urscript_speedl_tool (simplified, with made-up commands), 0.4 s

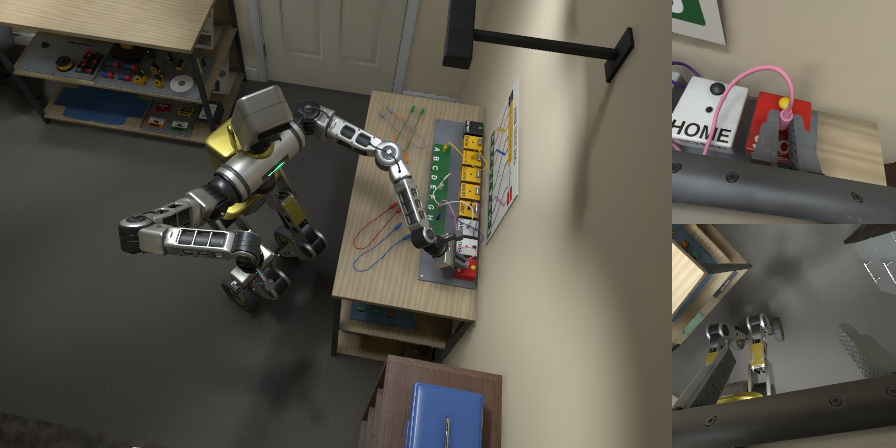R -184 1299 555, 0 100 0, -64 0 -77, 110. L 474 1563 741, 77 62 -14, -18 0 -98, 12. Base. Camera 1634, 2 87 49, 100 -3 0

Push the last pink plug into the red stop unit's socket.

right: speedl(in_tool([0.000, 0.000, 0.000, 0.00, 0.00, 0.00]), a=5)
right: rq_move(0)
left: speedl(in_tool([0.000, 0.000, 0.000, -0.01, 0.00, 0.00]), a=5)
left: rq_move(193)
set_base([0.000, 0.000, 0.000])
